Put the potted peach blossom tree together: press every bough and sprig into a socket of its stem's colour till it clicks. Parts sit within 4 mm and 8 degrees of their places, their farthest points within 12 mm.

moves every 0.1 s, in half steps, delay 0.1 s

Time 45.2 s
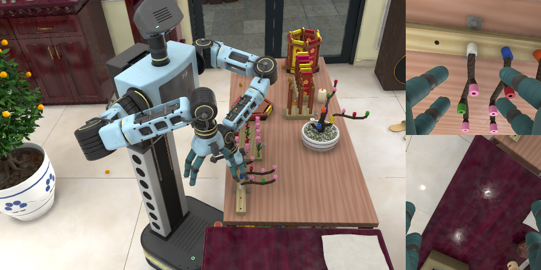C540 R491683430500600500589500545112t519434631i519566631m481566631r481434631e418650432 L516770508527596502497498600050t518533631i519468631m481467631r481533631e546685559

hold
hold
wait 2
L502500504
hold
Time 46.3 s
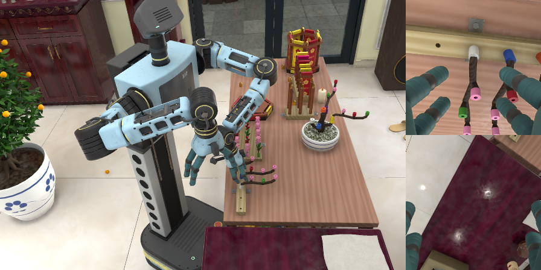C540 R491683430500600500589500545112t519434631i519566631m481566631r481434631e418650432 L516772508527596502498499600049t518533631i519468631m481467631r481532631e546686559

L518558505t500495500i500505500m500505500r500495500
L517558503t500495500i500505500m500505500r500496500
L515552504500500500500t500495500i500505500m500506500r500496500
L511540504t500495500i500505500m500506500r500496500
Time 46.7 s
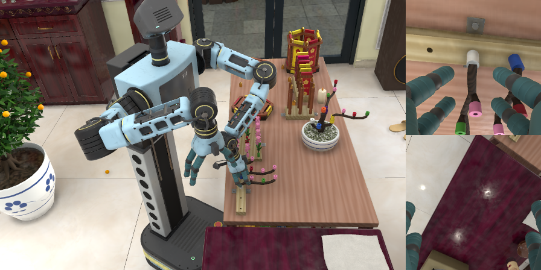C540 R491683430500600500589500545112t519434631i519566631m481566631r481434631e418650432 L519782508527596502499499600034t518525631i519475631m481474631r481526631e545692560

L508528503t500495500i500505500m500506500r500496500
Lt500495500i500505500m500506500r500496500
Lt500495500i500505500m500506500r500496500
Lt500495500i500505500m500506500r500496500
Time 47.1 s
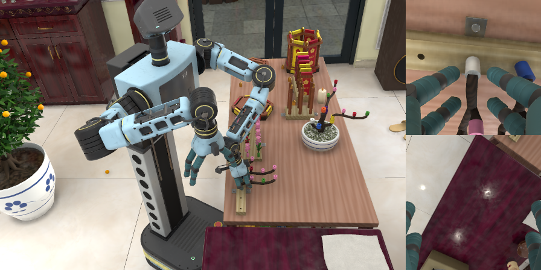C540 R491683430500600500589500545112t519434631i519566631m481566631r481434631e418650432 L521786508527596502499498600024t518520631i519480631m481480631r481522631e545693560

Lt500495500i500505500m500506500r500496500
Lt500495500i500505500m500506500r500496500
Lt500495500i500505500m500506500r500496500
Lt500499500i500501500m500506500r500496500
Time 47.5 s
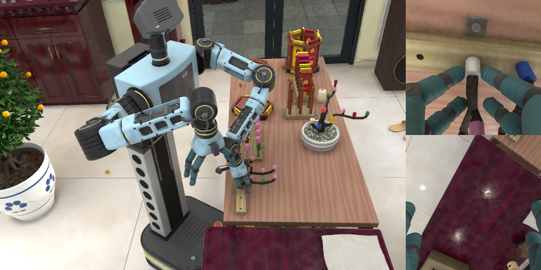C540 R491683430500600500589500545112t519434631i519566631m481566631r481434631e418650432 L521786508527596502499499600013t518514631i519485631m481487631r481518631e545694560

Lm500506500r500501501
L499500503t500495498i500508497m500506497r500495498
Lt500486494i500521491m500517491r500483493
Lt500479489i500531483m500526483r500471484
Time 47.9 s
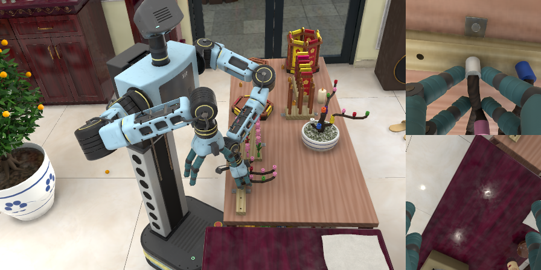C540 R491683430500600500589500545112t519434631i519566631m481566631r481434631e418650432 L521786508527596502499499600011t518513631i519486631m481491631r481516631e545694560

Lt500478488i500533480m500529481r500469482
L499486503r500471483
L499464503r500472484e508474503
L507436510496492502500t501484493i500525487m500521488r500479490e519458515
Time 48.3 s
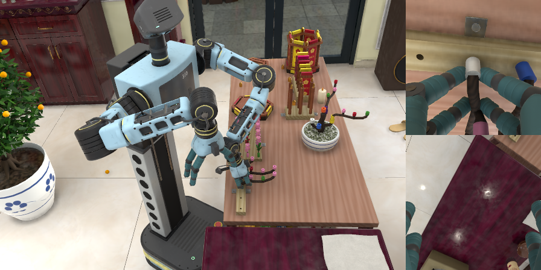C540 R491683430500600500589500545112t519434631i519566631m481566631r481434631e418650432 L521786508527596502499499600008t518511630i519487631m481492631r481513630e545693560

L520412522495478504500t501485494i500523488m500520489r500481491
L539400539491456509500t501484493i500525487m500521488r500479490
L559402558488434512500t500482491i500528484m500524485r500476487
L576414574486418513500t500480490i500531482m500527483r500473485
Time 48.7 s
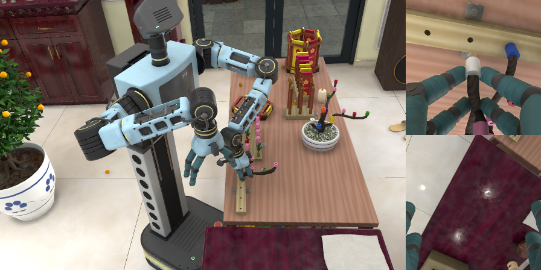C540 R491683430500600500589500545112t519434631i519566631m481566631r481434631e418650432 L523774511525597502489501599009t519512631i519487631m481492631r481514630e549686565

L589426586487410515500t500479489i500532481m500528482r500472484e534462637
L594438592489406514500
L599446596492404515500
L601454597495402513500
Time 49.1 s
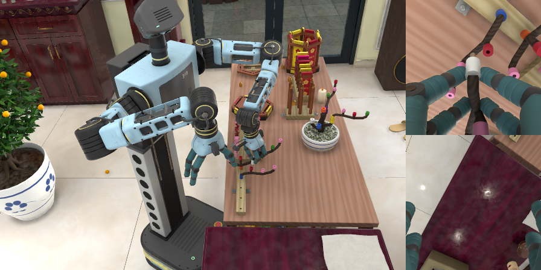C540 R492683430500600500589500545112t519434631i519566631m481566631r481434631e418650432 L536761523515599504445505583008t518512630i519487631m481492631r481513630e555680587

L602462599497402513500
L602466599499402512500
L603470601502404513500e478488596
L603472601505404511500
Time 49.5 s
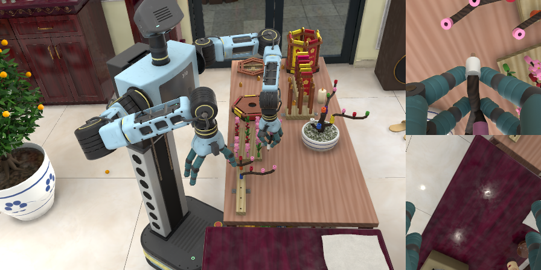C540 R491683431500600500589500545112t519434631i519566631m481566631r481434631e418650432 L552755538505600507410501543008t518512630i519487631m481492631r481513630e554678608

L603474601507404510500
L600476600511404508500
L602476599513404509500
L602478599515406508500
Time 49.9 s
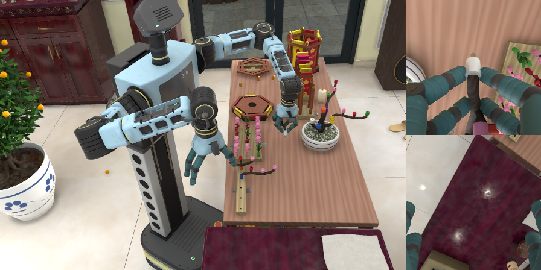C540 R492683431500600500589500545112t519434631i519566631m481566631r481434631e418649432 L569751554494599509401495490008t518512630i519487631m481492631r481513630e550676620

L603482601520406508500
L600486600521408507500
L599490598523410506500e512498479
L591498591521420503500e515500468
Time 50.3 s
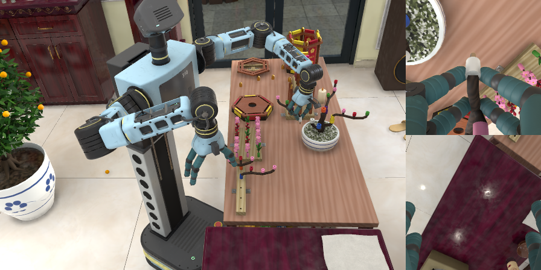C540 R492683431500600500589500545112t519434631i519566631m481566631r481434631e418649432 L585748571482598512420493441008t518512630i519487631m481492631r481513630e549676623

L582506580519438502500e518504460
L564518562513460500500
L541528542509478500500
L522528523
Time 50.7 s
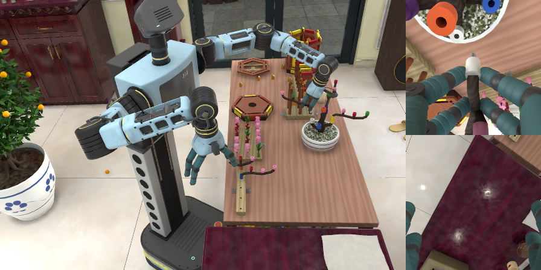C540 R492683431500600500589500545112t519434631i519566631m481566631r481434631e418650432 L600749585474596513450498413008t518512630i519487631m481492631r481513630e551678617

L509520509
hold
Lt500485493i500525486m500521488r500479490
Lt500485494i500524488m500520489r500481491
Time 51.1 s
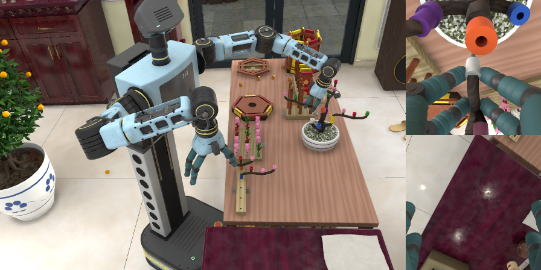C540 R492683431500600500589500545112t519434631i519566631m481566631r481434631e418650432 L602752587474596514452499412008t518512630i519487631m481492631r481513630e552679616

hold
hold
hold
L495496498
